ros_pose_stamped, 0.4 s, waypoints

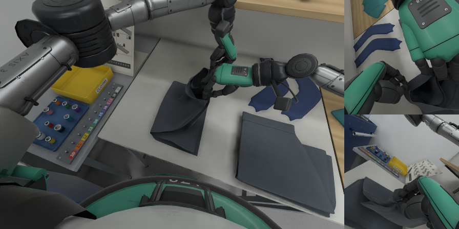R 403 -66 957, 6 34 -94, 19 92 35, 0, tips 13 44 122, 24 56 126, 3 59 127, -12 49 121, -28 50 109. L 526 -77 955, 0 36 -93, 3 93 36, 0, tips 20 -48 121, 24 -59 126, 4 -49 122, -12 -50 121, -28 -51 110. Base. Head 8 55. Camera 107 10 1319, 50 8 -87, 14 -99 -1
right_pose: {position: {x: 0.4027, y: -0.0657, z: 0.9572}, orientation: {x: 0.098, y: 0.979, z: 0.176, w: 0.012}}
right_gripper: {position: 0.0000}
right_thumb: {thumb_x: 0.0129, thumb_y: 0.0444, thumb_z: 0.1224}
right_index: {index_x: 0.0235, index_y: 0.0559, index_z: 0.1263}
right_middle: {middle_x: 0.0031, middle_y: 0.0590, middle_z: 0.1271}
right_ring: {ring_x: -0.0121, ring_y: 0.0494, ring_z: 0.1210}
right_little: {little_x: -0.0280, little_y: 0.0502, little_z: 0.1092}
left_pose: {position: {x: 0.5258, y: -0.0775, z: 0.9554}, orientation: {x: -0.013, y: -0.983, z: -0.182, w: 0.002}}
left_gripper: {position: 0.0000}
left_thumb: {thumb_x: 0.0199, thumb_y: -0.0478, thumb_z: 0.1213}
left_index: {index_x: 0.0235, index_y: -0.0588, index_z: 0.1265}
left_middle: {middle_x: 0.0042, middle_y: -0.0490, middle_z: 0.1219}
left_ring: {ring_x: -0.0122, ring_y: -0.0499, ring_z: 0.1213}
left_little: {little_x: -0.0275, little_y: -0.0512, little_z: 0.1095}
base: {forward: 0.0000, left: 0.0000, turn_left: 0.000}
head: {pan: 0.139, tilt: 0.960}

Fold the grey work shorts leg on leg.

right_pose: {position: {x: 0.3972, y: -0.0937, z: 0.9194}, orientation: {x: 0.098, y: 0.978, z: 0.184, w: 0.011}}
right_thumb: {thumb_x: 0.0197, thumb_y: 0.0760, thumb_z: 0.1044}
right_index: {index_x: 0.0188, index_y: 0.0334, index_z: 0.1150}
right_middle: {middle_x: 0.0047, middle_y: 0.0434, middle_z: 0.1194}
right_ring: {ring_x: -0.0115, ring_y: 0.0457, ring_z: 0.1192}
right_little: {little_x: -0.0279, little_y: 0.0502, little_z: 0.1092}
left_pose: {position: {x: 0.5220, y: -0.1047, z: 0.9178}, orientation: {x: -0.012, y: -0.982, z: -0.191, w: -0.003}}
left_thumb: {thumb_x: 0.0203, thumb_y: -0.0748, thumb_z: 0.1052}
left_index: {index_x: 0.0193, index_y: -0.0348, index_z: 0.1159}
left_middle: {middle_x: 0.0047, middle_y: -0.0450, middle_z: 0.1198}
left_ring: {ring_x: -0.0122, ring_y: -0.0498, ring_z: 0.1213}
base: {forward: 0.0000, left: -0.0001, turn_left: 0.000}
head: {pan: 0.136, tilt: 0.959}
